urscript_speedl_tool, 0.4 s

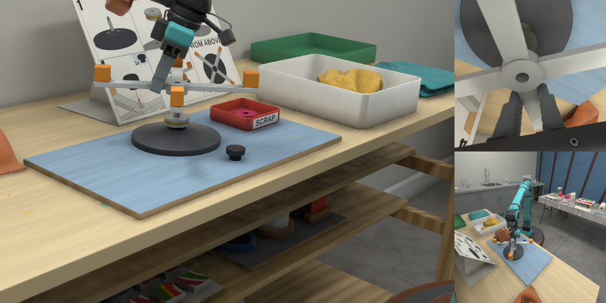R -112 343 1277, -36 93 -2, 6 0 -100, 21. Camera 466, 2 34 94, 100 -5 0

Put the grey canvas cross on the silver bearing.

speedl(in_tool([0.004, -0.002, 0.009, 0.00, 0.00, 0.00]), a=5)
rq_move(253)
